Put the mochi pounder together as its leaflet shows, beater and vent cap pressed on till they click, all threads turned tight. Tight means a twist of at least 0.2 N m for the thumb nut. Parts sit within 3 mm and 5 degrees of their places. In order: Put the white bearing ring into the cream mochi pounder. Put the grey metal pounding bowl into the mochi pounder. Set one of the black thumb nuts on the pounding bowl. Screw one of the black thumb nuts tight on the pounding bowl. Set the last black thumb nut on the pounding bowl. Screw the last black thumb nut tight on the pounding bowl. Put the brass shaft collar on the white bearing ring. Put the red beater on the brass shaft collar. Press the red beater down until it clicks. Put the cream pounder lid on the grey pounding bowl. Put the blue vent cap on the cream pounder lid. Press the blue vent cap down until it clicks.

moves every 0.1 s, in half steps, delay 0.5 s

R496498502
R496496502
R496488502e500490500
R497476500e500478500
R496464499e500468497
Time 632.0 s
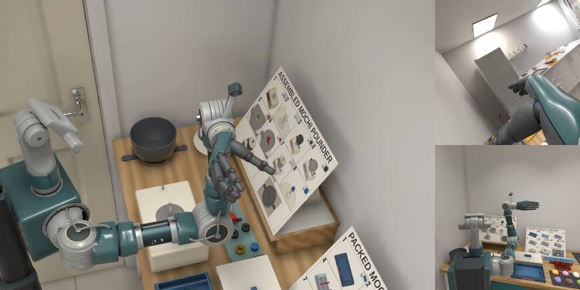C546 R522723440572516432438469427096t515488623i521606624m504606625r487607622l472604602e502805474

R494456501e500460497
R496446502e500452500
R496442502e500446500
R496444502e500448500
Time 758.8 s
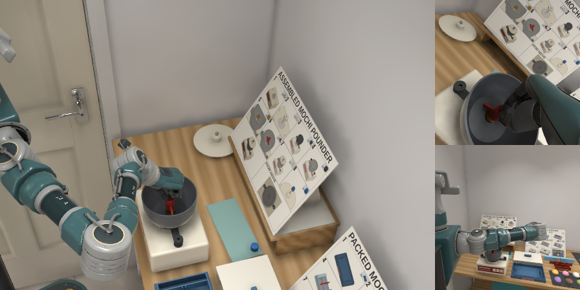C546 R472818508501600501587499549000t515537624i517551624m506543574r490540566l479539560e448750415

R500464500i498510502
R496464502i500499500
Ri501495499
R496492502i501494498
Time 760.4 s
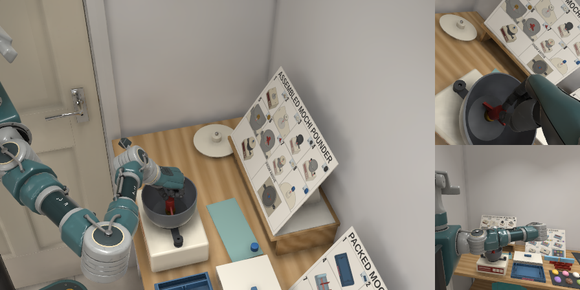C546 R472817508500600500587500549000t515538624i516556625m506543575r490540566l479539560e447751414

R494516498i499503501
R493500496i499505501
R494480498
R497460500i499504501
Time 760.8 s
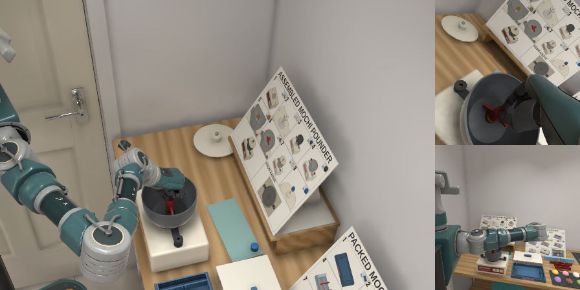C546 R472819508501600501586499551000t515537625i516555625m506543575r490540566l479539560e448751414

R496452502i500499500
R494468501
R496486502
hold
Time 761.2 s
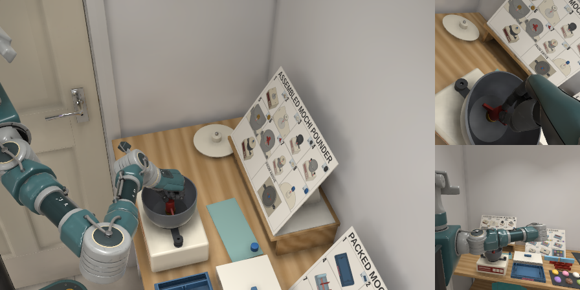C546 R472819508500600501586500551000t515538625i516556626m506543575r490540566l479539560e447752414

hold
R497518500
R497536500
R497542500
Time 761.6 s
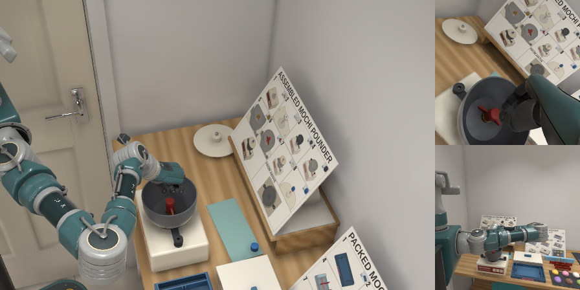C546 R472812508500600500586500551000t515538624i516556626m506543575r490540566l479539560e446751413

R496532502500502500500
R496520502500510497500
R497512500500518497500e513496516
R497510500500516500500e510494510
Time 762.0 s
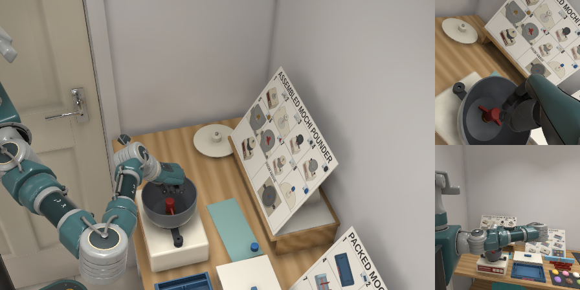C546 R472814508500600500586500551000t515538624i516556626m506543575r490540566l479539560e446751413

R496506499
R496492499i500502500
R496474499
R497460500
